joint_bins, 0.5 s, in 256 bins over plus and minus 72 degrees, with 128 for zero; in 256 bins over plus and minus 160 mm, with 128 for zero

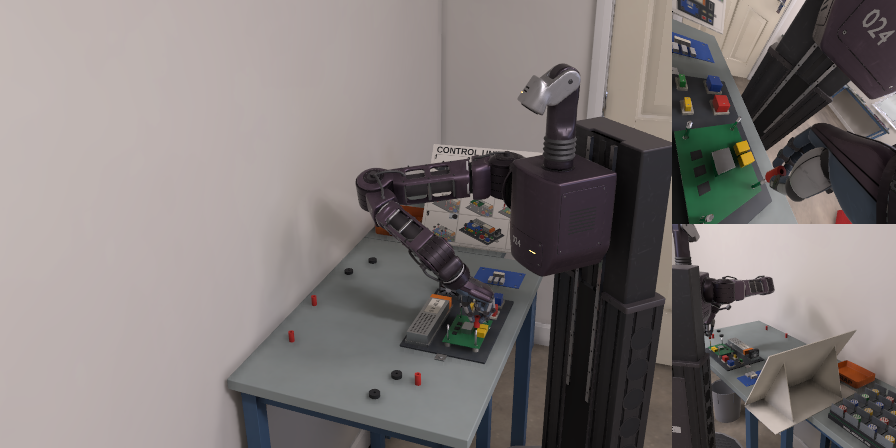R joints 86 28 -108 130 111 -63 -74, 225 -21 95, 0 -1 -100, -96 26 0, 6, tips 12 29 104, 20 49 105, 4 47 105, -9 36 47, -18 35 43. Torso joints 653. Base. Camera 975 1242 992, -29 -86 -41, -94 34 -5

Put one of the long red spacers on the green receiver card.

126 129 126 126 127 131 123 0 128 128 128 128 128 128 128 128 128 128 128 128 128 128 128 127 128 128 128
